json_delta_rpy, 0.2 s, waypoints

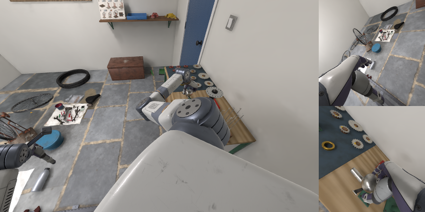R 192 -744 98, 1 1 -100, -63 -78 -1, 42, tips 17 8 124, 13 86 125, 6 43 71, -10 40 63, -22 39 57. L 623 51 143, 0 0 -100, -100 0 0, 96, tips 15 12 123, 21 -106 124, 4 -106 125, -13 -107 122, -28 -104 102. Base. Head -61 49. Camera 88 -68 662, 32 -58 -75, -88 -48 0

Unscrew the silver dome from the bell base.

{"right": {"position": {"x": -1.2, "y": -2.0, "z": 1.4}, "rotation": {"roll": -0.3, "pitch": 0.3, "yaw": -29.6}, "grip": 0.44, "thumb": {"thumb_x": -1.2, "thumb_y": -0.3, "thumb_z": 0.0}, "index": {"index_x": 0.8, "index_y": 0.0, "index_z": 0.0}, "middle": {"middle_x": 0.0, "middle_y": 0.1, "middle_z": 1.6}, "ring": {"ring_x": 0.0, "ring_y": 0.1, "ring_z": 1.1}, "little": {"little_x": 0.5, "little_y": 0.0, "little_z": 2.0}}, "left": {"position": {"x": -0.8, "y": -0.3, "z": 0.8}}, "base": {"forward": -0.1, "left": 0.6, "turn_left": -0.1}, "head": {"pan": 0.1, "tilt": 0.0}}
